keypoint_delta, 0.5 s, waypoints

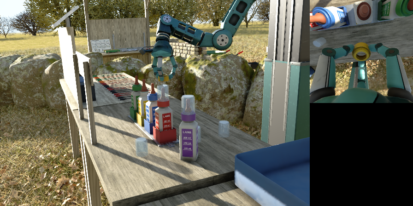R 28 230 1308, 0 100 0, 28 0 96, 41, tips 0 -29 152, 25 15 152, -24 14 152. Base. Camera 1250, -1 26 97, 100 5 0

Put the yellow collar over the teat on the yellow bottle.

R413471484505501514495501487t500519492i477485488m524486487 B500500500
